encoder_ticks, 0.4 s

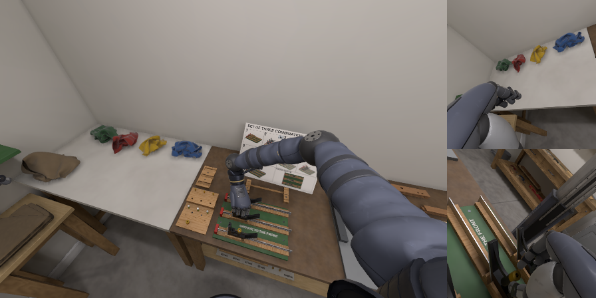R joints 80 23 -124 69 -55 82 38, 431 -178 81, -7 -1 -100, -100 4 7, 11, tips 15 28 125, 15 65 126, 7 44 74, -10 40 66, -22 39 59. L joints 103 97 -68 133 91 -87 37, 372 373 478, 0 0 -100, -100 0 0, 96, tips 15 12 123, 21 -106 124, 4 -106 125, -13 -107 122, -28 -104 102. Torso joints 891. Base. Camera 131 -17 746, 71 -18 -68, -24 -97 0
2953,2305,639,2838,1420,2978,2482,11,15,28,125,15,65,126,7,44,74,-10,40,66,-22,39,59,3220,3149,1271,3561,3079,1063,2467,96,15,12,123,21,-106,124,4,-106,125,-13,-107,122,-28,-104,102,891,0,0,2048

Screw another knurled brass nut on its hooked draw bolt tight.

2952,2303,640,2837,1421,2976,2483,2,15,35,125,16,59,126,6,44,74,-10,40,66,-21,39,59,3220,3150,1271,3560,3079,1064,2465,96,15,12,123,21,-106,124,4,-106,125,-13,-107,122,-28,-104,102,891,0,0,2048
